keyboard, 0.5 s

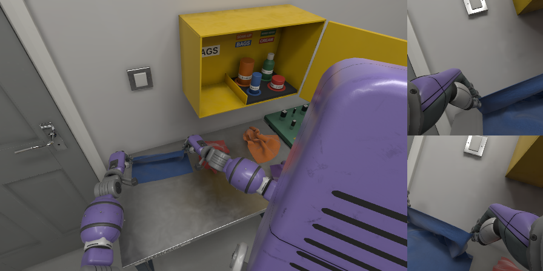R -69 741 663, -51 79 35, -31 -55 77, 0, tips 12 46 123, 21 48 125, 3 52 127, -12 47 122. L -306 748 592, 12 79 60, 31 55 -77, 0, tips 16 -39 126, 22 -53 127, 3 -49 126, -13 -47 122. Base. Camera 824, 1 70 71, 100 -2 0

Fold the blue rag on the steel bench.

R> d13 f35 s35 k1 L> d12 f31 s30 k1
